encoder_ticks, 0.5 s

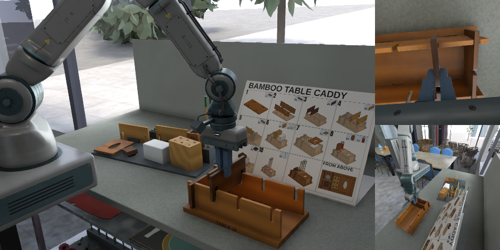R joints 40 40 -11 108 13 34 -60, 384 -369 918, -1 0 -100, -2 100 1, 7. Torso joints 598. Base. Camera -325 -913 1345, 69 65 -32, 66 -75 -7
2504,2507,1922,3273,2194,2431,1362,7,598,0,0,2048

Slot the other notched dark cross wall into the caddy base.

2514,2550,1937,3271,2203,2387,1355,6,598,0,0,2048
